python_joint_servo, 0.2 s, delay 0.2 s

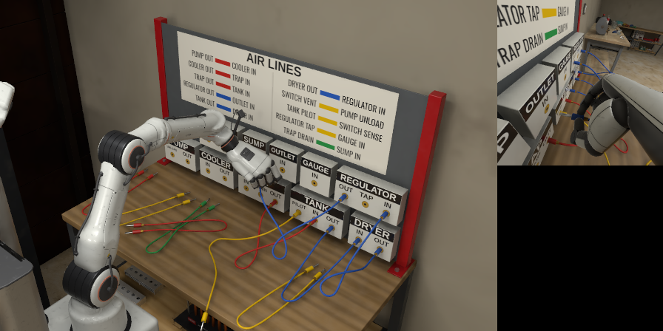R joints -7 23 86 -69 75 109, 753 -71 216, 44 -4 -90, -7 -100 1, 0, tips 24 50 154, 27 78 157, 9 64 89, -14 61 79, -31 59 72. Torso joints 439. Base. Camera -509 -989 1251, 66 53 -53, 62 -78 0
arm.servo_j([-0.128, 0.400, 1.507, -1.207, 1.305, 1.909])
arm.gripper.move(0.000)
arm.move_thumb(0.024, 0.050, 0.154)
arm.move_index(0.027, 0.078, 0.157)
arm.move_middle(0.009, 0.064, 0.089)
arm.move_ring(-0.014, 0.061, 0.079)
arm.move_little(-0.031, 0.059, 0.072)
torso.move(0.439)
base.move(0.000, 0.000, 0.000)

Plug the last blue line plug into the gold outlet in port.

arm.servo_j([-0.122, 0.456, 1.436, -1.200, 1.314, 1.912])
arm.move_thumb(0.026, 0.064, 0.147)
arm.move_index(0.029, 0.065, 0.149)
arm.move_little(-0.030, 0.059, 0.072)
